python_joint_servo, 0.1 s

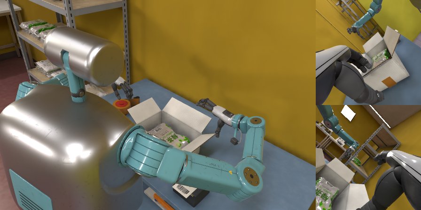R joints 53 49 -41 74 137 -66 -81, 537 -214 1024, 15 66 -74, 16 72 68, 96, tips 15 -33 110, 21 126 110, 4 127 111. L joints 65 36 -41 49 112 -93 -88, 545 256 968, -2 -37 -93, 4 93 -37, 60, tips 15 -9 125, 21 -84 126, 4 -84 125. Torso joints 325. Base. Camera -338 -513 1707, 70 44 -56, 54 -84 2
right.servo_j([0.919, 0.853, -0.721, 1.293, 2.396, -1.160, -1.421])
right.gripper.move(0.096)
right.move_thumb(0.015, -0.033, 0.110)
right.move_index(0.021, 0.126, 0.110)
right.move_middle(0.004, 0.127, 0.111)
left.servo_j([1.133, 0.635, -0.712, 0.858, 1.948, -1.630, -1.534])
left.gripper.move(0.060)
left.move_thumb(0.015, -0.009, 0.125)
left.move_index(0.021, -0.084, 0.126)
left.move_middle(0.004, -0.084, 0.125)
torso.move(0.325)
base.move(0.000, 0.000, 0.000)

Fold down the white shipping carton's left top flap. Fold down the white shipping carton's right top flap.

right.servo_j([0.899, 0.838, -0.719, 1.270, 2.390, -1.163, -1.449])
right.move_thumb(0.015, -0.032, 0.110)
right.move_index(0.021, 0.126, 0.111)
left.servo_j([1.120, 0.623, -0.713, 0.830, 1.939, -1.623, -1.566])
